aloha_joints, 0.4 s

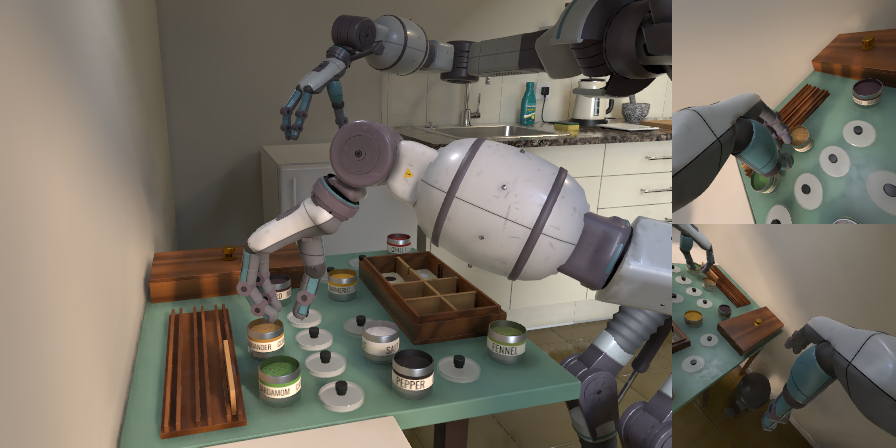R joints 83 81 -49 115 80 -62 14, 659 -417 1053, 1 0 -100, 94 34 1, 119, tips 21 -14 152, 30 130 154, 6 130 155. L joints 72 33 -41 94 43 -73 19, 836 147 871, 0 -3 -100, -94 34 -1, 17, tips 21 -39 153, 34 -77 155, 9 -77 155. Torso joints 442. Base. Camera 940 857 1196, -23 -93 -28, -97 25 -1
[1.257, 0.578, -0.718, 1.641, 0.743, -1.269, 0.328, 0.15, 0.021, -0.039, 0.153, 0.034, -0.077, 0.155, 0.009, -0.077, 0.155, 1.451, 1.414, -0.856, 2.011, 1.402, -1.090, 0.239, 1.00, 0.021, -0.014, 0.152, 0.030, 0.130, 0.154, 0.006, 0.130, 0.155, 0.442, 0.000, 0.000, 0.000]

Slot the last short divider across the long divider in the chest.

[1.315, 0.482, -0.719, 1.484, 0.535, -1.315, 0.536, 0.15, 0.021, -0.038, 0.153, 0.034, -0.077, 0.155, 0.009, -0.077, 0.154, 1.451, 1.415, -0.856, 2.012, 1.403, -1.089, 0.239, 1.00, 0.021, -0.014, 0.152, 0.030, 0.130, 0.154, 0.006, 0.130, 0.155, 0.442, 0.000, 0.000, 0.000]
